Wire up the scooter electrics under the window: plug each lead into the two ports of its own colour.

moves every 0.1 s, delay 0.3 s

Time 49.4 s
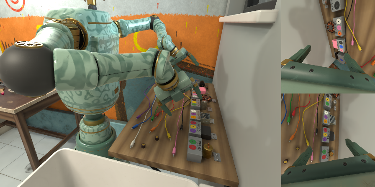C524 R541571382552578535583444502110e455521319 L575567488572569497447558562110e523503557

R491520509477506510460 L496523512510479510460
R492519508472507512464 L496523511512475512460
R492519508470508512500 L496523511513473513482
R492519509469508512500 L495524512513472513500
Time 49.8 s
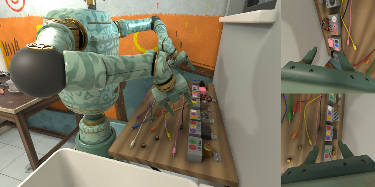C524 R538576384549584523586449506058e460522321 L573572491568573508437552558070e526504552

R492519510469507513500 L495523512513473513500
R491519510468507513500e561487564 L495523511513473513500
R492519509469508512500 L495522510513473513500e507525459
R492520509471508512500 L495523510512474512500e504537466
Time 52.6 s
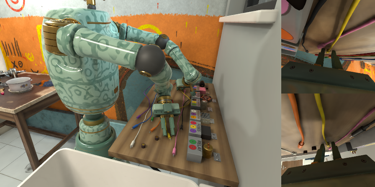C524 R530608385507567426599501510022e509528371 L568607511488567573401500484022e535531516

hold
R499497500 L501497501
R499486500 L501487501
R502470499503503497500 L501471497497499498500
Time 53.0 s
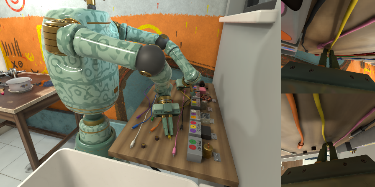C524 R530608385508567426599500511009e509528371 L567607511487566574401500484009e535531515

R503457499506508493500 L501457492493496495500
R507454498510514488500e493463478 L503453488488493492500
R511459496513518485500 L507458485484492490500
R514466495515519483500 L510465482483491489500
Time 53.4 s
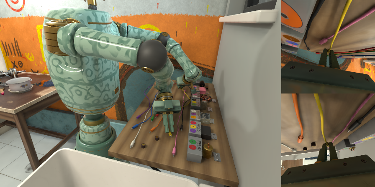C524 R531602385507568427600499509009e509522369 L568602510488568572401501483009e536525518

R514471494515520482500 L510470481482490488500
R515474493515521481500 L511473480481490487500
R516476493515520482500 L512477479482491488500
R517479492516519482500 L513480478482491488500
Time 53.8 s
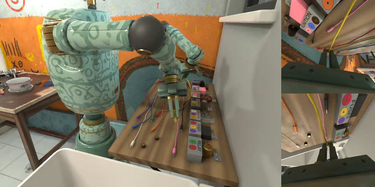C524 R535584384507579439596479483009e505508358 L571584504492583555405510472009e535511528

R518481491516520481500 L514481477482491487500
R518483491516520481500 L514483476481491487500
R517485491515519482500 L514486477482491488500
R516488491515520481500 L514489477482491488500
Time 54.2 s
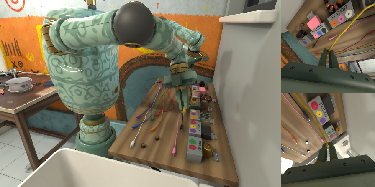C524 R542574381514589456578463449009e497503347 L576574495502595530412517455009e533505535

R516491490515520481500 L513491477481491487500
R514494490515520481500 L512493479481491487500
R513495491516520481500 L511496480481491487500
R511497493516520481500 L509498482482491487500
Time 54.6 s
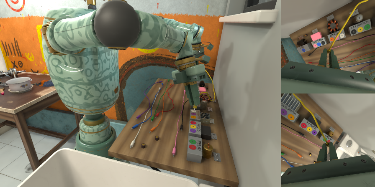C524 R550568377528591471547461421009e489504338 L582568485518598506423518438009e531505541

R510498494515520482500 L507499483482491488500
R510500497515520482500 L505500481481491487500
R510499502516520481500 L503501477481491487500
R510501514513515484500 L496502466485493490500
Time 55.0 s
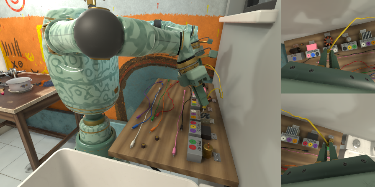C524 R556566373546587481510474404009e481508332 L587565476537591483436512424009e529509547

R512505530507509491500 L488505451491496494500
R508518540503504496500 L480518449496498497500
R499536540 L474536462
R489547531 L472546480e503526484
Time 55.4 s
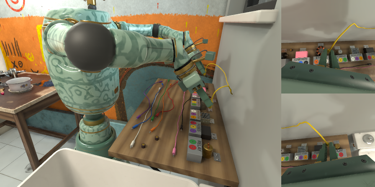C524 R560566375562577484479497402009e479513330 L588565466555577468448501415009e528516549

R482548521 L473547493e498527494
R483541511 L479540500e496524499
R489532505500500500500 L488531502e496519500
R496519501 L496518501e497511500
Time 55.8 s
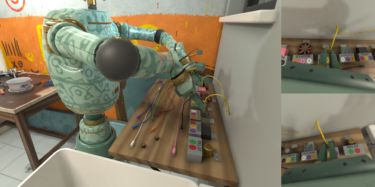C524 R561579391564575484476500403009e490521339 L579579449557575466449500414009e532525538

L499508501e499504500
R499501500
R499499500
hold
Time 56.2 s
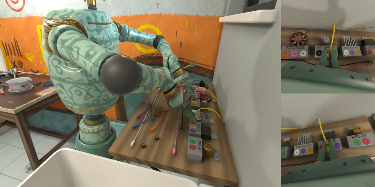C524 R556593394564575484476500403009e490530341 L573593449557575466449500414009e531533537

L500499500
hold
L500498500
hold
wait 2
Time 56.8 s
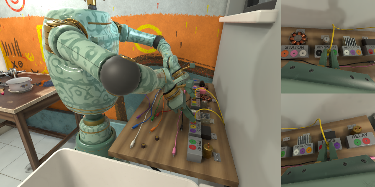C524 R556594394564575484476500403009e490530341 L573593449557575466449500414009e531533537

R499501500 L499501500500500499500
R498503500500500499500 L500503500500501499500
R498504500 L500504500
R499503500 L500504500
R500504500 L499504500
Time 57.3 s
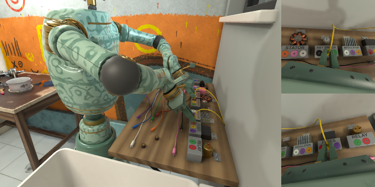C524 R556594394564575484476500403009e490530341 L573593449558574466449500414009e531533537

R499504500 L499504500
R499504500500500501500 L500504500
R499504500 L499503500500500501500
L499502500
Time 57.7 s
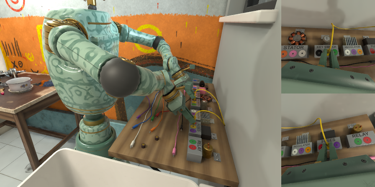C524 R555596394565574484476500403009e490531341 L573595449558574466448500414009e530535537

hold
hold
hold
R499504500 L499504500501500501500
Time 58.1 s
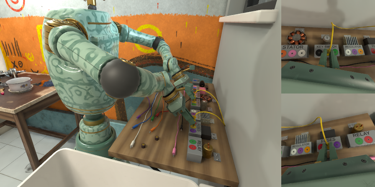C524 R556597394565575484476500403009e490532341 L573596449558574465449500414009e530535537

R499508500501500502500 L499508500
R499511500 L499511500501500502500
R499514500501500503500 L499514500501500503500
R499515500 L499515500502500503500
R499516500501500504500 L499516500502500503500
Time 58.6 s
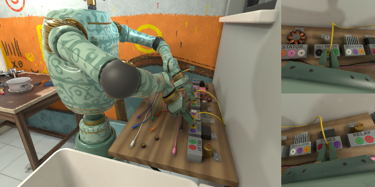C524 R556598394565575484476501403009e490533341 L573597449558574466449500414009e530536536

R499516500501500505500
hold
L499517501
hold
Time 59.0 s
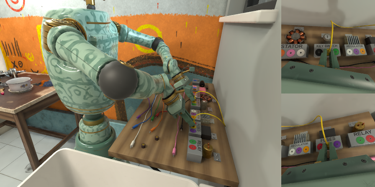C524 R556599394565574484476501403009e490534342 L573598449558574466449501414009e530537536

L499516500
R499510500501500504500 L499510500501500503500
R499504500500500502500e501497500 L499505500500500502500
R499501500500500501500 L499502500500500501500
R500500500500500501510 L499500500500501500510
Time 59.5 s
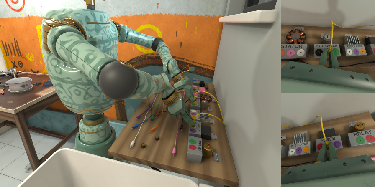C524 R556599394565574484476501403009e490534342 L573598449558574466449500414009e530537536

R500499500500500500508 L499499500500501500508
hold
hold
R499499500 L499499501
